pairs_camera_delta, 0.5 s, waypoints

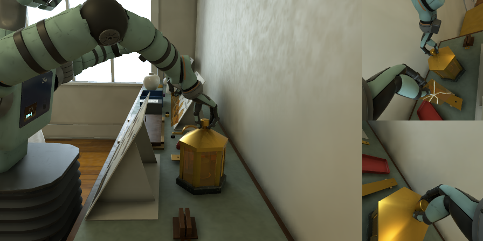R 74 15 859, -6 95 31, 95 -5 32, 16, tips 14 26 104, 18 55 105, 3 53 104. L -23 -100 988, -3 96 29, -89 -16 43, 0, tips 12 -33 105, 17 -45 105, 3 -46 105. Base. Camera 469, 3 -96 -29

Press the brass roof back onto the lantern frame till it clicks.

R: position x=-1 y=+11 z=+3 rotation rx=-0.3 ry=-0.2 rz=+0.6 grip=-15 thumb thumb_x=+0 thumb_y=+11 thumb_z=-4 index index_x=-1 index_y=-8 index_z=-2 middle middle_x=+0 middle_y=-1 middle_z=-1 | L: position x=+1 y=+1 z=+1 rotation rx=+0.0 ry=+0.0 rz=+0.1 thumb thumb_x=+0 thumb_y=-5 thumb_z=-1 index index_x=+0 index_y=+3 index_z=-1 middle middle_x=+1 middle_y=+1 middle_z=+0 | base forward=+0 left=+0 turn_left=+0.0
